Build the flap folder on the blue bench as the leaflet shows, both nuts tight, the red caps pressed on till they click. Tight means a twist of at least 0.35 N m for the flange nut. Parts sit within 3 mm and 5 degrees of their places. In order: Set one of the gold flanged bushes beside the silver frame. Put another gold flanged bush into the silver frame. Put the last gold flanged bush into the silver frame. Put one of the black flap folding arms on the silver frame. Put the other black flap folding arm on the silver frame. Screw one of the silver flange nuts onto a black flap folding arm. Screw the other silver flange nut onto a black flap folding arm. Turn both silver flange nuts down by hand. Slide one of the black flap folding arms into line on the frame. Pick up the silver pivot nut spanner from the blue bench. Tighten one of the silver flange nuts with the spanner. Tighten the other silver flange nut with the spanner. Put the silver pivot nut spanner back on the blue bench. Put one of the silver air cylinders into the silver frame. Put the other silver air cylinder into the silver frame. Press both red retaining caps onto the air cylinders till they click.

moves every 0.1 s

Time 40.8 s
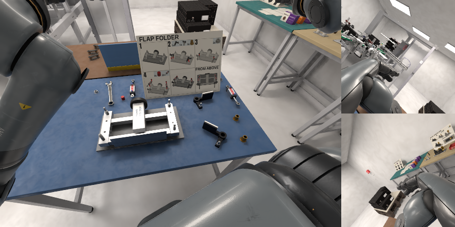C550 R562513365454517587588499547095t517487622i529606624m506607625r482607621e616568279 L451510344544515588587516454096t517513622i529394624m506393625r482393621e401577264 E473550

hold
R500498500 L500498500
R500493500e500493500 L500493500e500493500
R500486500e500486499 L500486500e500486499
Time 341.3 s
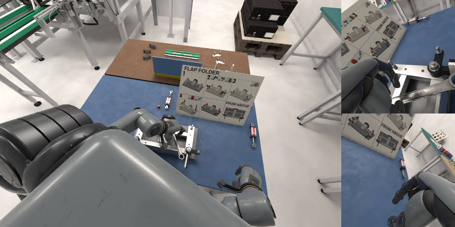C558 R568652268500600501565499576011t517527624i525566625m506544574r487540567e548606159 L505662319501600496419499442013t517474607i526434608m506456575r487460566e409603262 E536558

hold
L501507499501501500500e505503492
L501514499502501499500e509506484
L501515499e509505485
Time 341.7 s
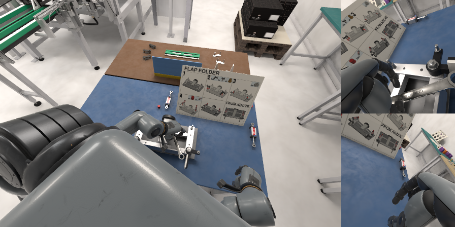C558 R568652268500600501565499576011t517527624i525566625m506544574r487540567e548606159 L505665319502600497418500442013t517474607i526434608m506456575r487460566e411604258 E536558

L500512499e507504490
L500507500e504502495
hold
hold
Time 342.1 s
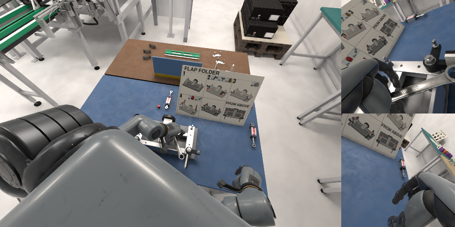C558 R568652268500600501565499576011t517527624i525566625m506544574r487540567e548606159 L505669318502600498418501442013t517474607i526434608m506456575r487460566e413605256 E536558

hold
Lt500495500i500504500
hold
Lt500498500i500504500
Lt500503500i500504500
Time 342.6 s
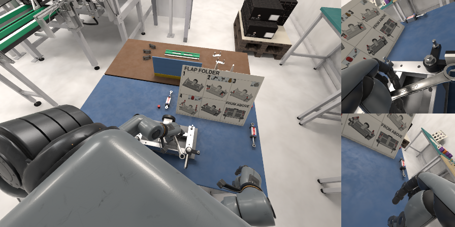C558 R568652268500600502565499576011t517527624i525566625m506544574r487540567e548606159 L505669318502600498418501442007t517471608i525438609m506456575r487460566e413605256 E536558

Li500504500
Lt500501500i500501500
Lt500497499i500501499m500500499r500500499
Lt501494498i500503498m500500497r500500497
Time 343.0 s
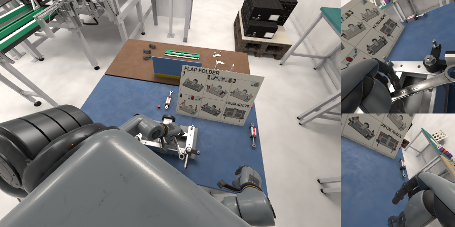C558 R568652268500600502565499576011t517527624i525566625m506544574r487540567e548606159 L505669318502600498418501442007t517471607i525440608m506456574r487460566e413605256 E536558

Lt501493498i500505498
Lm500500497r500500497
Li500505498m500500497r500500497
Lt501494499m500500497r500500497
